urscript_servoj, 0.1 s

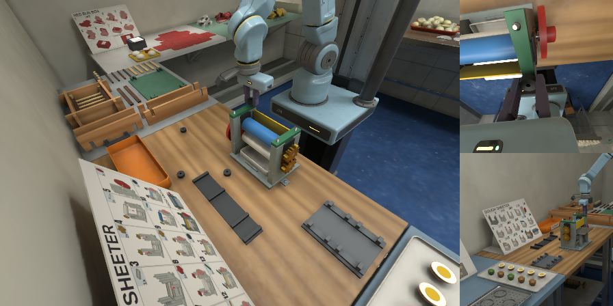R joints 14 14 17 128 -17 46 169, 420 11 198, -1 1 -100, 10 -100 -1, 23. Torso joints 539. Base. Camera 816 449 539, -41 -58 -70, -78 62 -6
servoj([0.2416, 0.2361, 0.3051, 2.2322, -0.3010, 0.8114, 2.9573])
rq_move(173)
set_torso([0.539])
set_base([0.000, 0.000, 0.0000])

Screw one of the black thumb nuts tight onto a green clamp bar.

servoj([0.1075, 0.2323, 0.1572, 2.2339, -0.2439, 0.8016, 3.0122])
rq_move(255)
set_base([0.000, 0.000, -0.0001])
